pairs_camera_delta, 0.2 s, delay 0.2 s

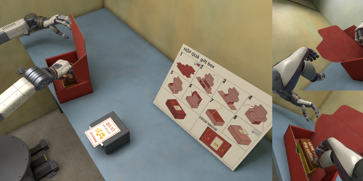R -326 -72 1027, 12 36 92, 32 -90 31, 16, tips 15 34 123, 21 64 125, 4 65 125, -12 65 122, -28 67 109. L -359 -311 1155, 82 52 24, -50 44 74, 60, tips 15 -9 125, 21 -84 125, 4 -84 125, -12 -85 122, -27 -87 109. Camera 1604, -1 -65 -76

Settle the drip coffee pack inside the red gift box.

R: position x=+1 y=+6 z=+8 rotation rx=-0.1 ry=-0.2 rz=+0.1 grip=+8 thumb thumb_x=+1 thumb_y=-8 thumb_z=+2 index index_x=+0 index_y=+0 index_z=+0 middle middle_x=+0 middle_y=+0 middle_z=+0 little little_x=+0 little_y=+0 little_z=+0 | L: position x=+23 y=-3 z=+4 rotation rx=+0.0 ry=-0.3 rz=+0.3 grip=+1 thumb thumb_x=+0 thumb_y=+0 thumb_z=+0 middle middle_x=+0 middle_y=-1 middle_z=+0 ring ring_x=+0 ring_y=+0 ring_z=+0 little little_x=+0 little_y=+0 little_z=+0
